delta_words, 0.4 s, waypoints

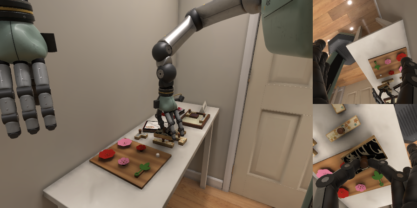R 37 329 658, -1 100 1, 62 1 -79, 10, tips 0 -16 144, 23 78 145, 0 12 146, -23 79 144. L -225 111 297, 1 100 1, -52 0 86, 126, tips 0 76 145, 23 -74 147, 0 -74 147, -23 -74 147. Base. Camera 462, 0 32 95, 100 0 0

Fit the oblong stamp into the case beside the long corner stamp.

R right 66 away 137 cw 2 close 10t500510496i500501500m500486493r500500500 L right 0 tipaway 0 B500500500
